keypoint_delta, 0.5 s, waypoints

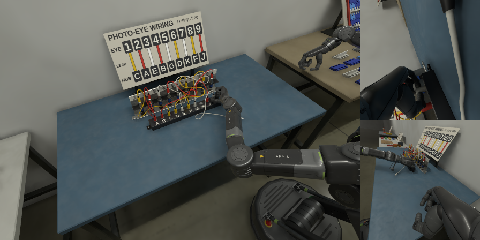R 652 622 884, -15 88 -44, -95 0 33, 9, tips 17 30 106, 18 64 107, 6 44 74, -10 40 66, -21 39 60. L 146 738 847, -72 40 57, -62 3 -79, 3, tips 16 -33 107, 19 -58 108, 7 -45 63, -10 -43 56, -22 -42 51. Base. Camera 785, -4 74 67, 100 6 0

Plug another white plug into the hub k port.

R501500500499500500499500500t500500500i500499500m500500500r500500500l500500500 L516492490495502493504502505t499505500i499496500m500500500r500500501l501501501 B500500500
